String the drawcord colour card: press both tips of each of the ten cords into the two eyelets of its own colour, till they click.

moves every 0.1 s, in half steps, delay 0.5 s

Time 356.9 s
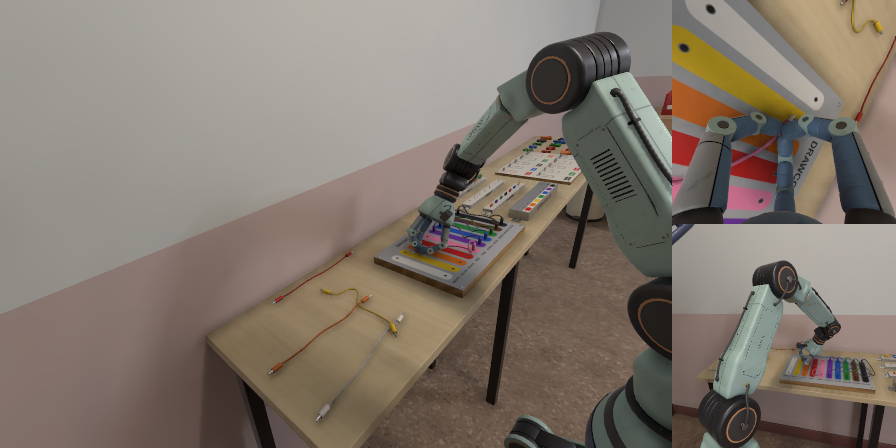C525 R545613449451585479427474563003t500489634i505503630m491507634e591511393

R530442592505516448500t500509493m510490491
R539448590506518447500m510490490
R547452589510518444500t500509492
R560462580513518444500
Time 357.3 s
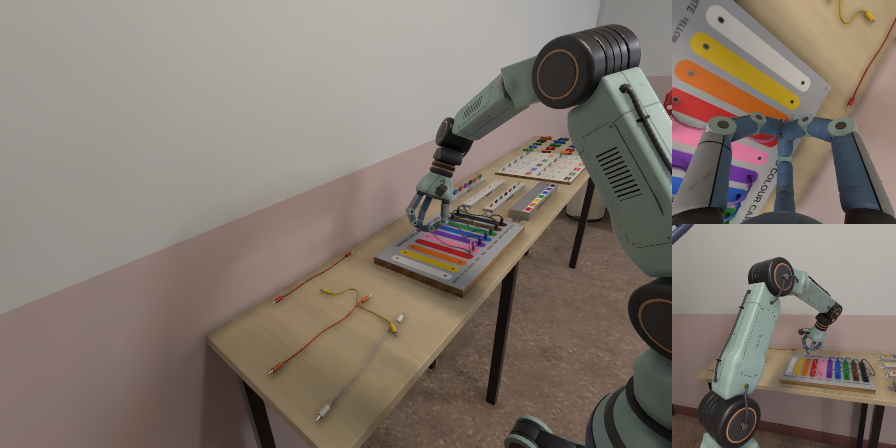C525 R548598458467592481427488567003t500489634i505503631m491507634e591510392

R575472568516520443500
R589486554516518446500
R598496541518516447500
R558522510520514451500t500510492i498500500
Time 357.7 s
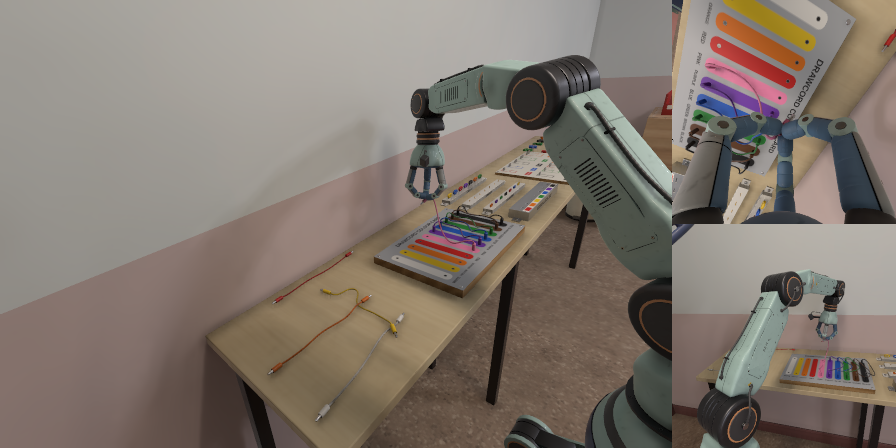C525 R557587475498599486435510575003t500489634i505503631m491507634e587518400

R496550473520510456500
R447562450516506465500
R424564445510504478500m509490490
R424560448505502489500t500509493i499500501m508490491
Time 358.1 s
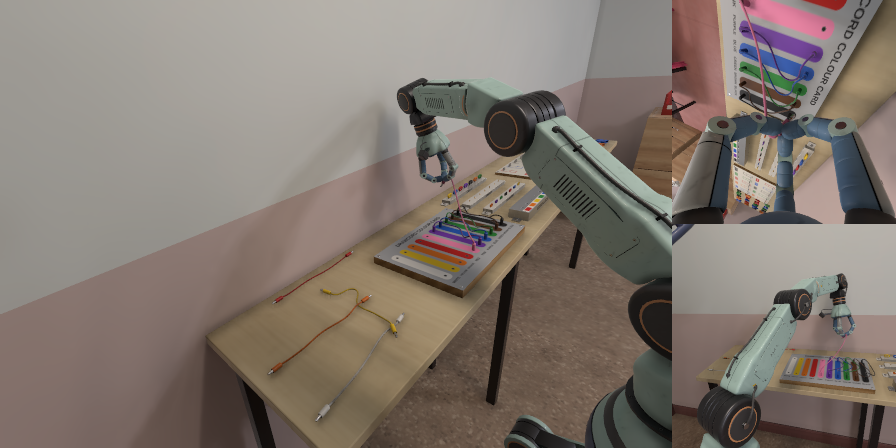C525 R575581489537593494454523586003t500489634i505503630m491507634e584531411

R430558449t500508493i500500501m507491492
R444554458
R462548467
R475540476
